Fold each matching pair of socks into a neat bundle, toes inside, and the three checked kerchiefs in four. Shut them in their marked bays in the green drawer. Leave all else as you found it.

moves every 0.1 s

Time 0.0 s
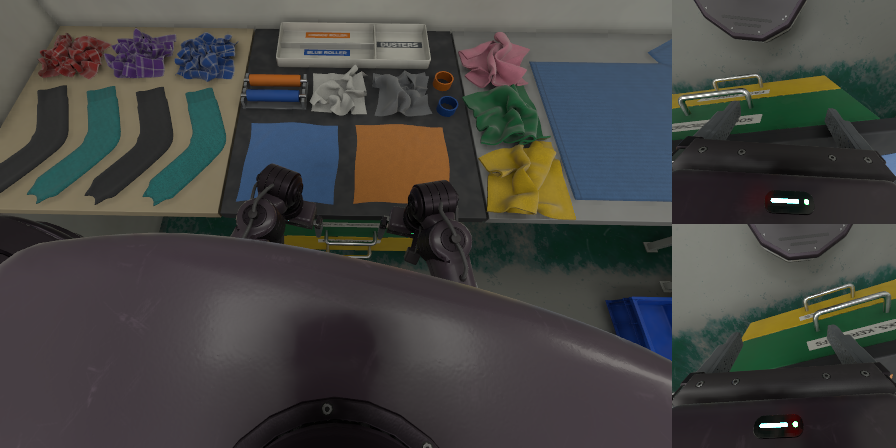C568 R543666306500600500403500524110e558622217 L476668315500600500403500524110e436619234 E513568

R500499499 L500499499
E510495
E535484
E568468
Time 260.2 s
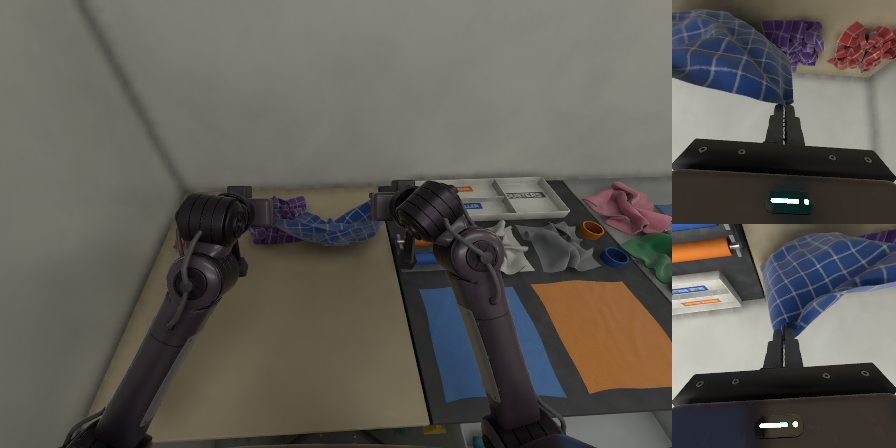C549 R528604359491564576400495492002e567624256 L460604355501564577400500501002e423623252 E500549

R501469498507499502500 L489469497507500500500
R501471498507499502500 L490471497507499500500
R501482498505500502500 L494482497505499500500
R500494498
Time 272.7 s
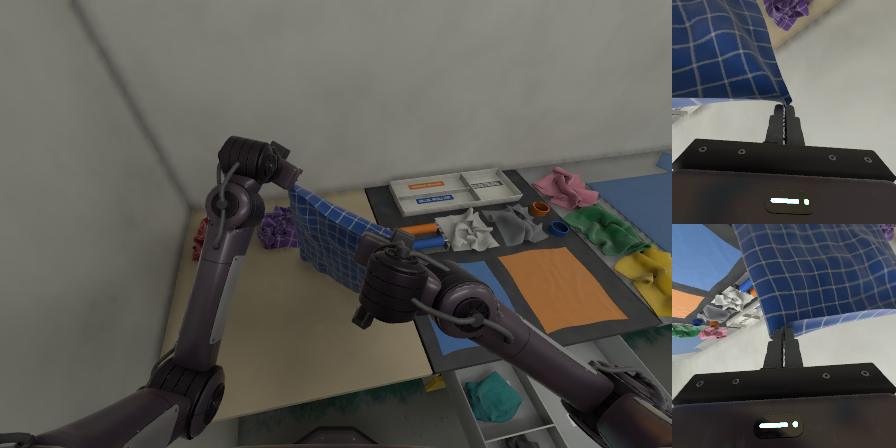C549 R528607332520563575409483539002e594611265 L472603383510565575414468540002e445619271 E500549

hold
hold
hold
hold
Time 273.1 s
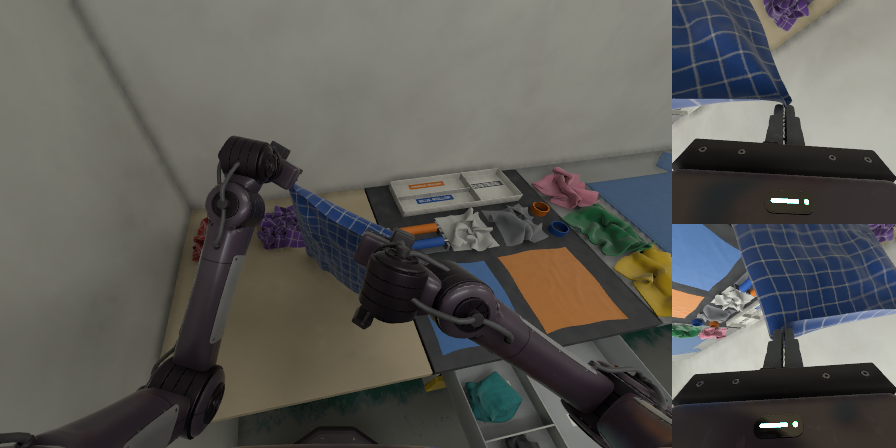C549 R528607332520563575409483539002e594611265 L472603384510566575414468540002e445619271 E500549

hold
hold
hold
hold
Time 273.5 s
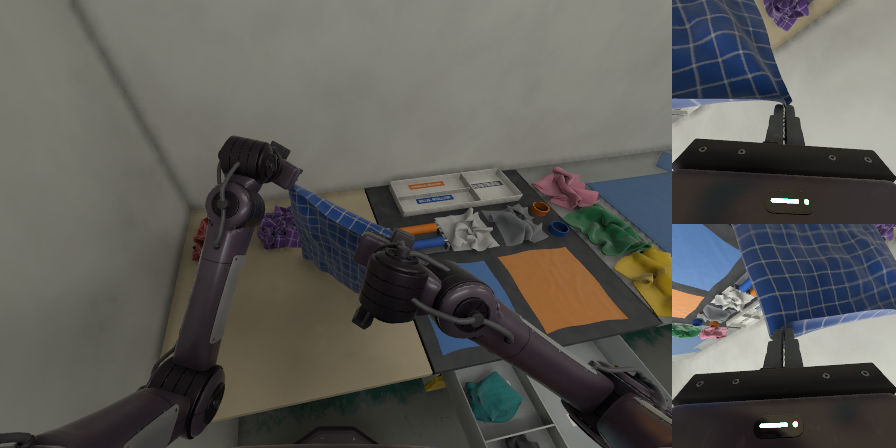C549 R528607332520563575409483539002e594611265 L472603384510565575414468540002e445619271 E500549

hold
hold
hold
hold
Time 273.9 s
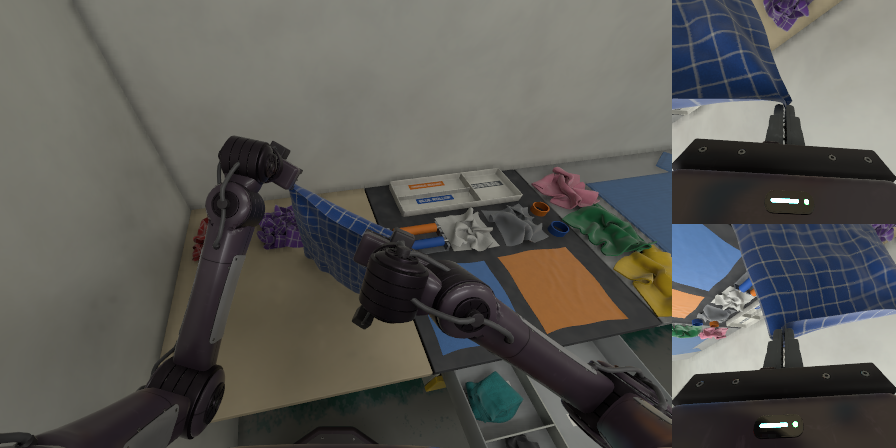C549 R528607332520563575409483539002e594611265 L472603384510566575414468540002e445619271 E500549

hold
hold
hold
hold
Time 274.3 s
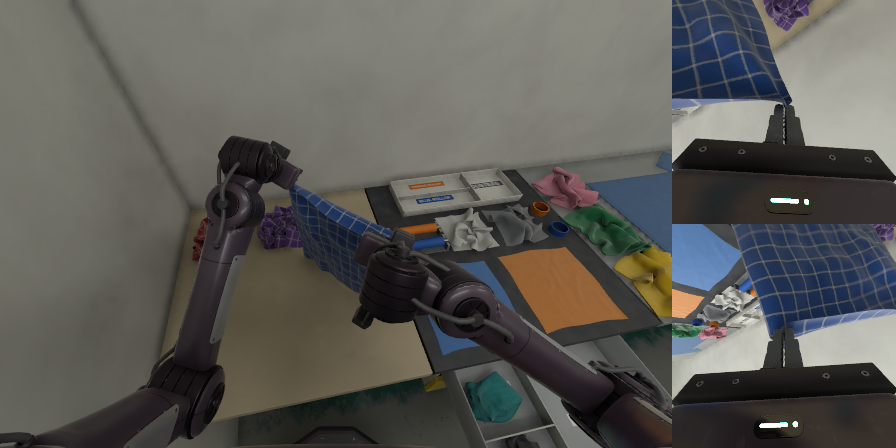C549 R528607332520563575409483539002e594611265 L472603384510566575414468540002e445619271 E500549

hold
hold
hold
R494508492497501503500 L494508492498501502500
R488517485495502506500 L487516485497501502500
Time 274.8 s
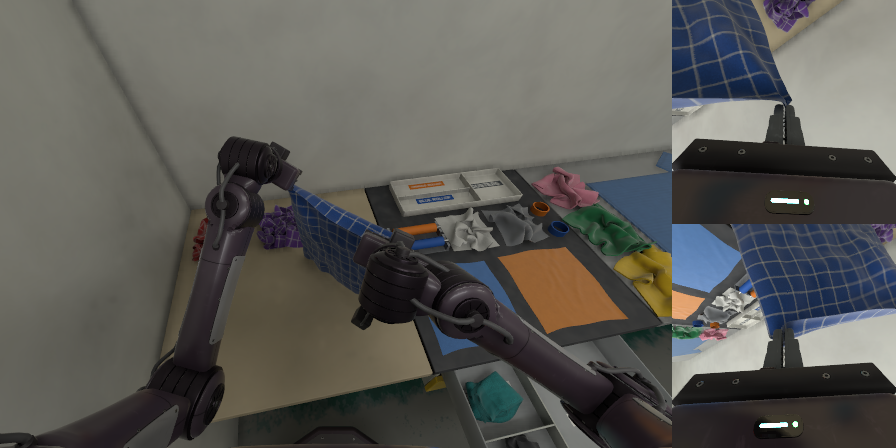C549 R527609331519565574410482540002e593612264 L471604382510567574415467541002e445619270 E500549

R485520482494501507500 L484520482496500502500
R484519482494501507500 L485519482496500502500
R484519483494501507500 L485519483496501502500
R485520483494501507500 L485520483496501502500
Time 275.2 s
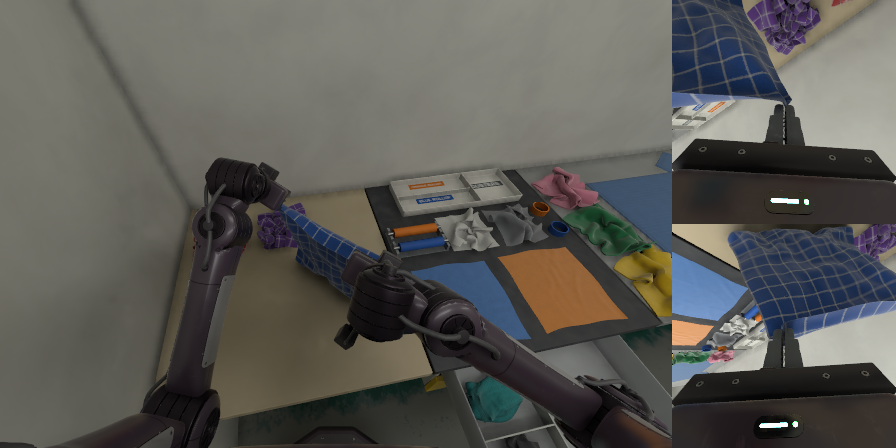C549 R521617324513573567413476543002e591615261 L465613375508571570416467543002e445623262 E500549

R485521482495500505500 L485521482495500502500
R483521480496499503500 L483521480495499502500
R482521479496499502500 L482522480495499502500
R482521479497499502500 L482522480495500502500
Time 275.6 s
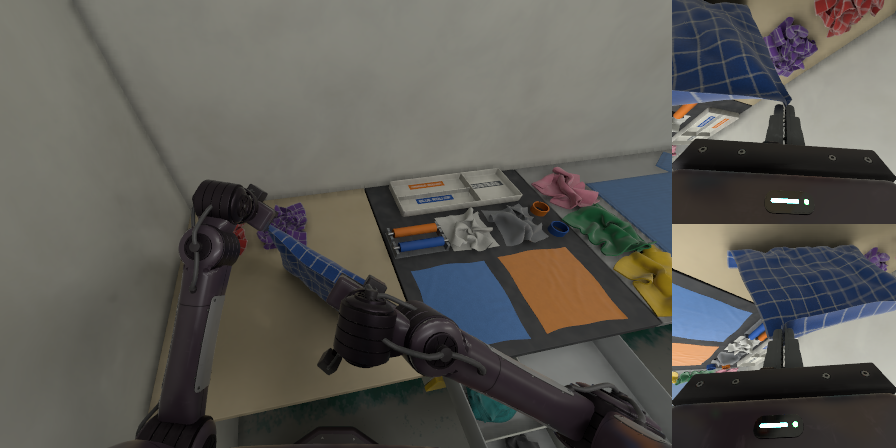C549 R514627316509578562414474545002e589616260 L457623367506576565417468545002e445626254 E500549

R482521480497499503500 L482522480495500502500
R483522480496499503500 L482522479495499501500
R482522479496499503500 L483522479495499501500
R482522479496499502500 L483522480495499502500
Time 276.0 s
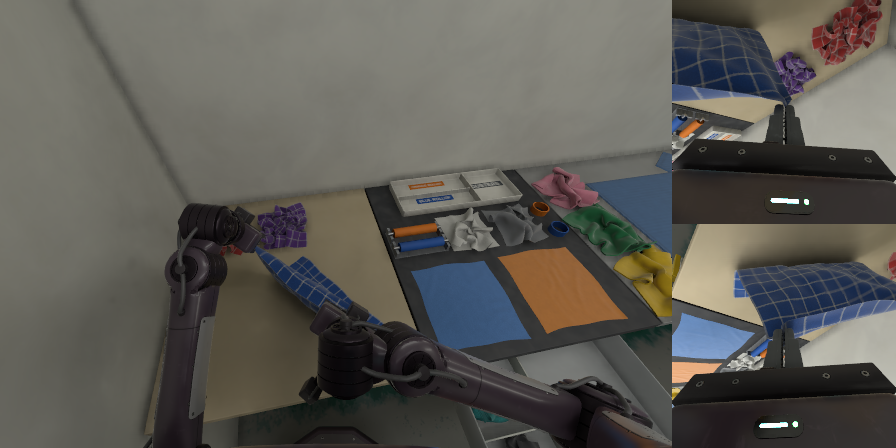C549 R506637308505581558415473545002e588616261 L449633359504581559417470547002e447627245 E500549

R483521480495499501500 L483521481495499502500
R484520481494499501500 L484521482494499502500
R484520482493500501500 L484521482493499502500
R485520482493500500500 L484521482492499502500
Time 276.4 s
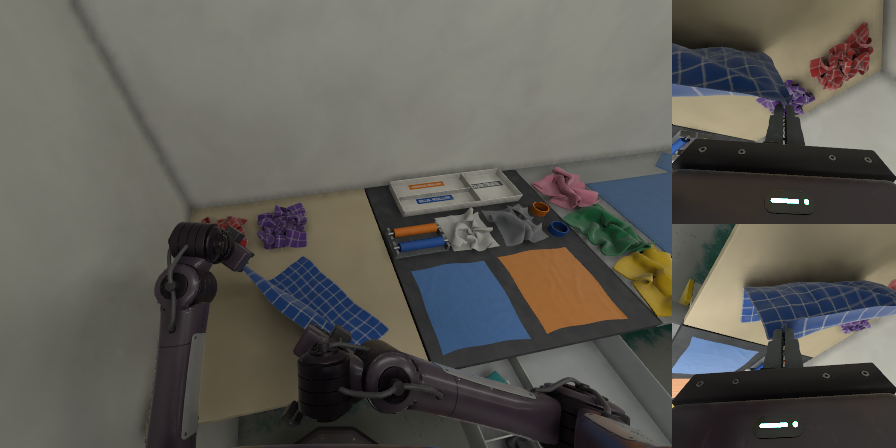C549 R498646300503586551415476546002e583619260 L442643351500586551417471548002e447628239 E500549

R485520481494500500500 L485521481492499501500
R485520482494500500500 L485520482493498501500
R485520482493500500500 L485520482493498502500
R484520481493500501500 L484520482493499502500
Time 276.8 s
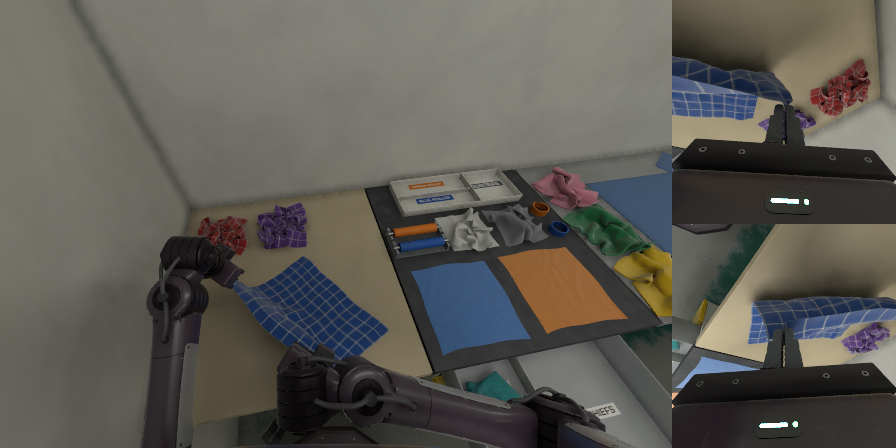C549 R492655292504591542415481549002e577622258 L435652344497591541417475549002e446628235 E500549

R484520481494500501500 L484520481493499502500
R486518483494500500500 L487519482494499501500
R492511490 L492511489496499501500
R498503496
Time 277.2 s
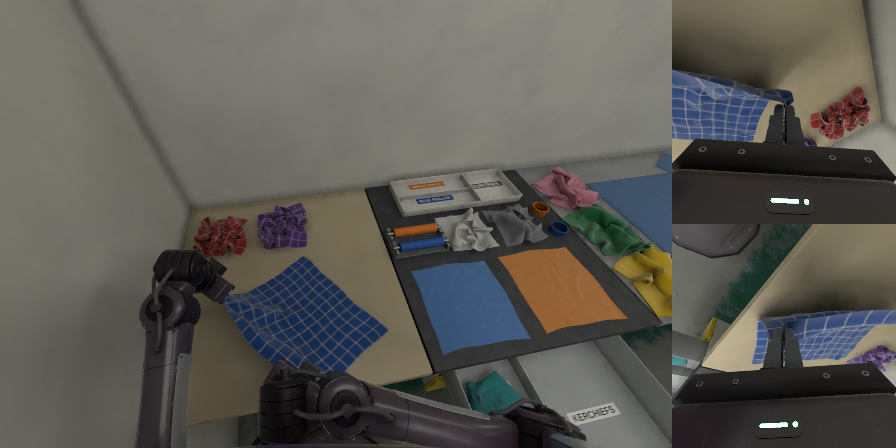C549 R486663286504594535415485550002e572624255 L430660337495594533416478550002e446628232 E500549

hold
L501499500
hold
hold
L501499498
